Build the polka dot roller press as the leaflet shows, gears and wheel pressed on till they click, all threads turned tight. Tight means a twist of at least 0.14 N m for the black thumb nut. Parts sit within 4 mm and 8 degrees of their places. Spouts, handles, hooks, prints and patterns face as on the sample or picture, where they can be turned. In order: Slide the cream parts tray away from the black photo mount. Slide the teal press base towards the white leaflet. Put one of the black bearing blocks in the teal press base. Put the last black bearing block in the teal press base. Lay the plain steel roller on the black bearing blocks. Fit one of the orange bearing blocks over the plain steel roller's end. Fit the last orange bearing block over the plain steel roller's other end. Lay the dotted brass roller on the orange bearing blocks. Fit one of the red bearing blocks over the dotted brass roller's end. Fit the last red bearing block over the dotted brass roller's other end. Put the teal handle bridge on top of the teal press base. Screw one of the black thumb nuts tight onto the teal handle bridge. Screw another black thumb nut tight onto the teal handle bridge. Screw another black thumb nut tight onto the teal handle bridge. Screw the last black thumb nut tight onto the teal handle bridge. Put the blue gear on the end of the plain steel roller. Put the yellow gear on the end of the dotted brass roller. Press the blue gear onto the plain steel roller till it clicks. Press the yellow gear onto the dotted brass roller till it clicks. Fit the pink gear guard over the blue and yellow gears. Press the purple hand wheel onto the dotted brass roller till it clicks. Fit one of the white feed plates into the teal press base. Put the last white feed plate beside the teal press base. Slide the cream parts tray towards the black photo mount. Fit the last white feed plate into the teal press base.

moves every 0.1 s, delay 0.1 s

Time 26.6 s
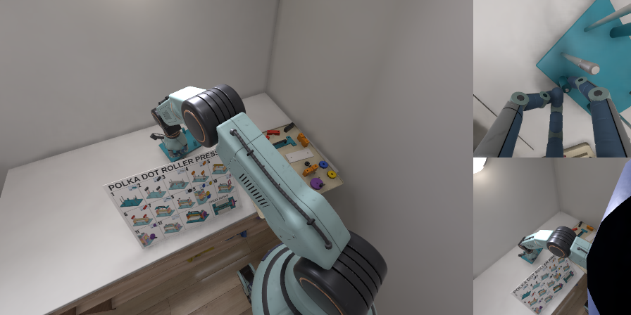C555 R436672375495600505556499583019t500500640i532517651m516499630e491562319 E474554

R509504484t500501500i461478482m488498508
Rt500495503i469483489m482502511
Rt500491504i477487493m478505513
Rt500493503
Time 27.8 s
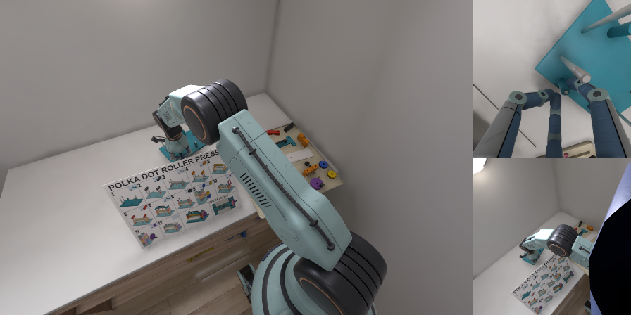C555 R437673373495600504555499584014t500495643i529517651m501506641e491560319 E474554

Rt500494502i479488493m492499503
hold
Rt500499501i476486493m498500501
Rt500509495i464479484m510493493
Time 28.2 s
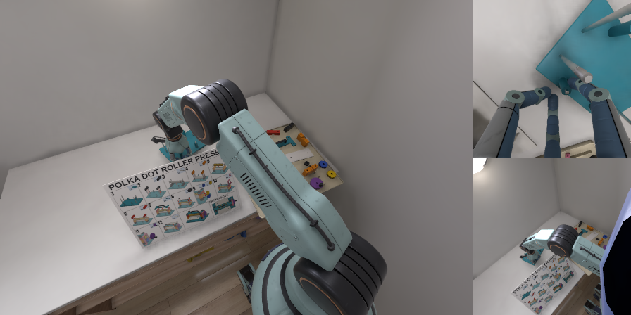C554 R438672373495600504555499584021t500489645i532519651m494505644e491560320 E474554

Rt500517490i454473475m520488485
Rt500517490i453472472m520488484
Rt500508495i461477480m509492492
Rt500500499i472483488m500495499
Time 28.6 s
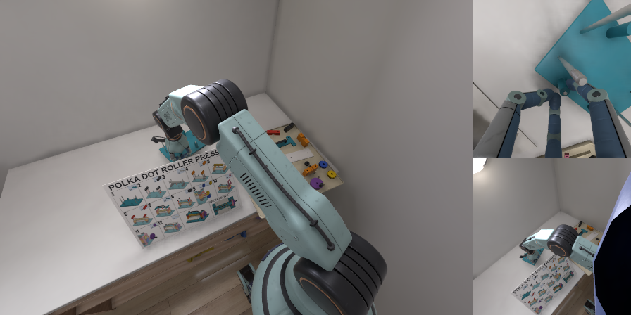C555 R437673373495600504555499584012t500495642i526516651m502506641e491561319 E474554

Rt500493503i482489494m491500504
Rt500494503i483489494
hold
Rt500508496i470481486m508494494
